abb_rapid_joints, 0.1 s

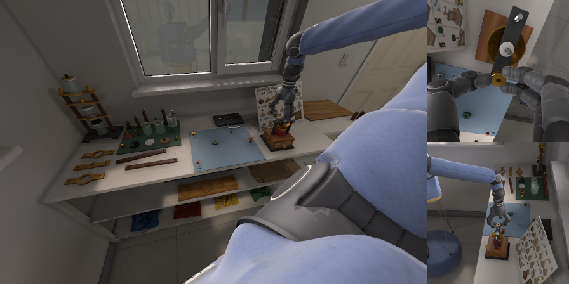R joints 16 124 -35 110 -64 26 -64, 413 -795 192, -2 1 -100, -96 27 3, 14, tips 0 -21 159, 15 15 160, -15 16 160. Torso joints 585. Base. Camera 116 -64 628, 57 -48 -66, -65 -76 0
MoveAbsJ [16.0,124.1,-35.4,110.3,-64.4,25.7,-63.8], vmax, fine, tool0;
g_MoveTo 13.7;
Set_thumb [0.0,-20.5,158.5];
Set_index [15.2,15.4,160.3];
Set_middle [-15.2,15.9,160.4];
Set_torso [584.9];
Set_base [0.0,0.0,0.0];

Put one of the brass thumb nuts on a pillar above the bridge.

MoveAbsJ [15.5,124.2,-35.0,110.4,-64.6,25.6,-63.7], vmax, fine, tool0;
g_MoveTo 0.4;
Set_thumb [0.0,-16.1,157.0];
Set_index [15.2,11.4,158.6];
Set_middle [-15.2,10.9,157.9];
